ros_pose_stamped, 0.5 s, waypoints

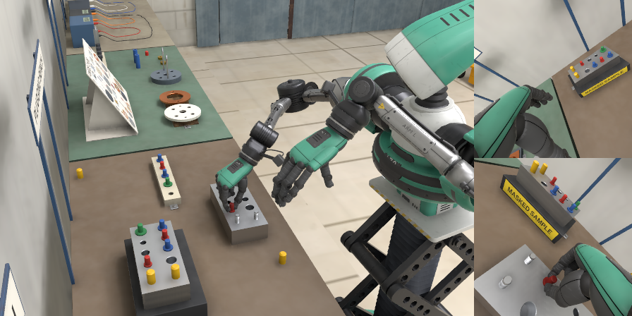R 483 -191 65, 5 2 -100, 98 17 5, 0, tips 14 37 124, 16 59 125, 7 45 62, -10 43 56, -22 42 51. L 455 138 333, 0 0 -100, -100 0 0, 96, tips 15 12 123, 21 -106 124, 4 -106 125, -13 -107 122, -28 -104 102. Base. Camera 869 822 880, -31 -80 -52, -93 37 0
right_pose: {position: {x: 0.4826, y: -0.1911, z: 0.0649}, orientation: {x: 0.642, y: 0.766, z: 0.023, w: 0.012}}
right_gripper: {position: 0.0002}
right_thumb: {thumb_x: 0.0143, thumb_y: 0.0367, thumb_z: 0.1238}
right_index: {index_x: 0.0157, index_y: 0.0586, index_z: 0.1252}
right_middle: {middle_x: 0.0068, middle_y: 0.0451, middle_z: 0.0621}
right_ring: {ring_x: -0.0099, ring_y: 0.0428, ring_z: 0.0556}
right_little: {little_x: -0.0222, little_y: 0.0420, little_z: 0.0506}
left_pose: {position: {x: 0.4548, y: 0.1378, z: 0.3327}, orientation: {x: -0.707, y: 0.707, z: -0.001, w: 0.001}}
left_gripper: {position: 0.0960}
left_thumb: {thumb_x: 0.0151, thumb_y: 0.0120, thumb_z: 0.1231}
left_index: {index_x: 0.0211, index_y: -0.1057, index_z: 0.1242}
left_middle: {middle_x: 0.0040, middle_y: -0.1062, middle_z: 0.1253}
left_ring: {ring_x: -0.0125, ring_y: -0.1069, ring_z: 0.1216}
left_little: {little_x: -0.0281, little_y: -0.1044, little_z: 0.1022}
base: {forward: 0.0000, left: 0.0000, turn_left: 0.000}

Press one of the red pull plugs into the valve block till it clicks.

right_pose: {position: {x: 0.4826, y: -0.1911, z: 0.0649}, orientation: {x: 0.643, y: 0.766, z: 0.017, w: 0.006}}
right_gripper: {position: 0.0000}
right_thumb: {thumb_x: 0.0164, thumb_y: 0.0514, thumb_z: 0.1190}
right_index: {index_x: 0.0177, index_y: 0.0442, index_z: 0.1202}
right_middle: {middle_x: 0.0067, middle_y: 0.0446, middle_z: 0.0629}
right_ring: {ring_x: -0.0099, ring_y: 0.0430, ring_z: 0.0553}
right_little: {little_x: -0.0219, little_y: 0.0420, little_z: 0.0506}
left_pose: {position: {x: 0.4579, y: 0.1378, z: 0.3314}, orientation: {x: -0.707, y: 0.707, z: 0.000, w: 0.000}}
base: {forward: 0.0001, left: 0.0000, turn_left: 0.000}
